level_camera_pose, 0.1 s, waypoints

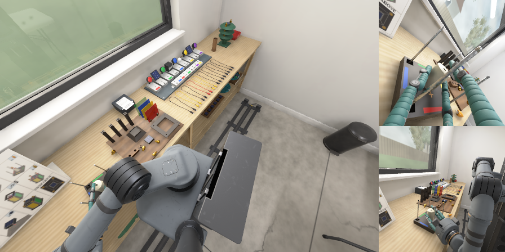R -468 761 105, -26 0 96, 1 -100 0, 56. Base. Camera 841, 0 85 53, 100 0 0
R383690276474500596501400500056 B500500500

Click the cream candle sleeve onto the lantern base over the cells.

R383690276474500597501400500018
